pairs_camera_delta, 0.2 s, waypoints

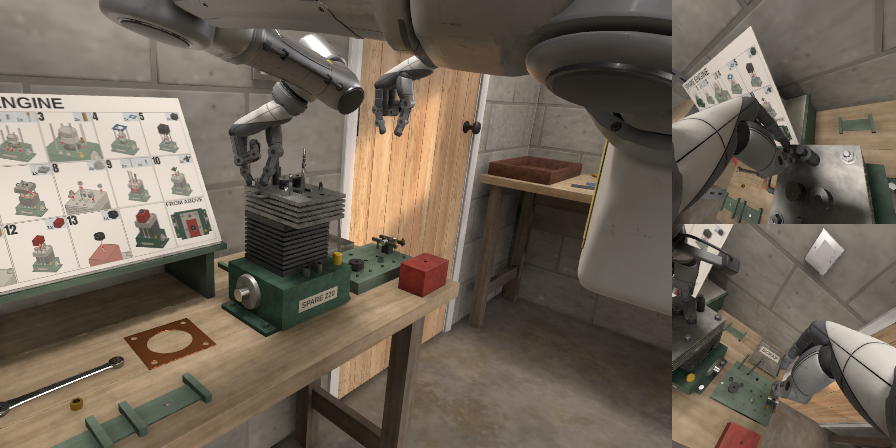R 113 -199 911, -6 95 29, -73 -24 64, 11, tips 15 31 134, 16 70 135, 7 47 80, -11 44 71. L -149 -86 821, -6 95 29, 98 11 -15, 4, tips 16 -36 134, 18 -64 135, 7 -48 68, -11 -46 61. Base. Camera 422, 6 -95 -29

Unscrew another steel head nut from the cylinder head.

R: position x=+0 y=+0 z=+0 grip=+1 thumb thumb_x=+0 thumb_y=+1 thumb_z=+0 index index_x=+0 index_y=-1 index_z=+0 middle middle_x=+0 middle_y=+0 middle_z=+0 ring ring_x=+0 ring_y=+0 ring_z=-1 | L: position x=+0 y=+0 z=+0 rotation rx=-1.6 ry=+25.1 rz=+7.6 grip=+1 thumb thumb_x=+0 thumb_y=+1 thumb_z=+0 index index_x=+0 index_y=+0 index_z=-1 middle middle_x=+0 middle_y=+0 middle_z=+0 ring ring_x=+0 ring_y=+0 ring_z=+0 | base forward=+0 left=+0 turn_left=+0.0
